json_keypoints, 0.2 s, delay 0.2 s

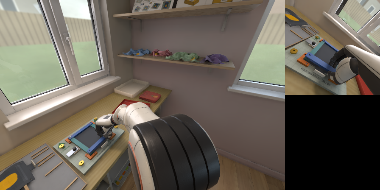R 544 -64 865, 14 4 -99, 95 29 15, 20, tips 22 47 175, 33 88 177, 9 88 177, -14 58 81, -31 59 74. Base. Camera 7 94 1452, 64 -59 -49, -68 -73 0
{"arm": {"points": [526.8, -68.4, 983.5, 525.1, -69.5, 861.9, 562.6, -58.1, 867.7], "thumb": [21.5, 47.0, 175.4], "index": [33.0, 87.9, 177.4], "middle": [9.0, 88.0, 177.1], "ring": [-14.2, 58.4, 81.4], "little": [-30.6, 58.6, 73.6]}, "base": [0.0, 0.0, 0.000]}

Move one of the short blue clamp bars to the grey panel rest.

{"arm": {"points": [527.3, -68.3, 993.1, 532.4, -67.2, 872.6, 555.9, -60.1, 876.2], "thumb": [23.5, 65.1, 169.4], "index": [32.4, 80.0, 174.6], "middle": [8.1, 78.7, 173.8], "ring": [-15.0, 61.7, 79.2], "little": [-30.4, 58.9, 72.3]}, "base": [-0.1, 0.1, 0.000]}
